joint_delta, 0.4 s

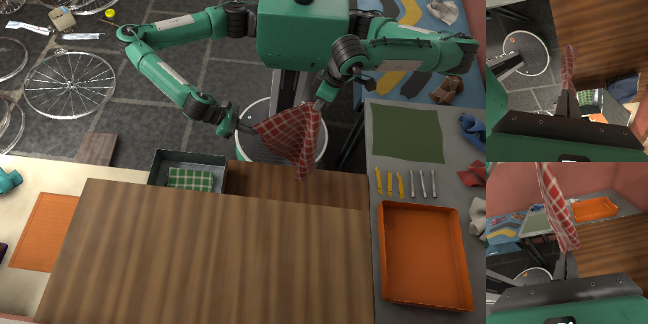R joints 103 60 -99 112 -36 46 -58, 536 -127 317, 1 87 -49, 100 -1 0, 2. L joints 122 28 -88 92 124 -97 139, 526 62 473, -1 -17 -99, 94 -34 5, 2. Torso joints 577. Base. Camera 1161 -70 1277, -46 -7 -88, -13 99 -1

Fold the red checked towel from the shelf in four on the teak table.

R632493443558391546644499 L469599518619505578545498 B500500500
